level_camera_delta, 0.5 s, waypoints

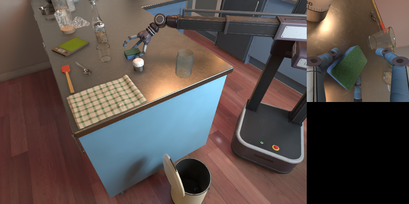R -152 602 1060, -74 60 -29, -60 -40 69, 97, tips 0 -57 147, 49 28 147, -49 28 147. Camera 1552, -2 71 71, 100 3 0

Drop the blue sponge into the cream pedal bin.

R500499500500500500474t500513500i489493500m512493500
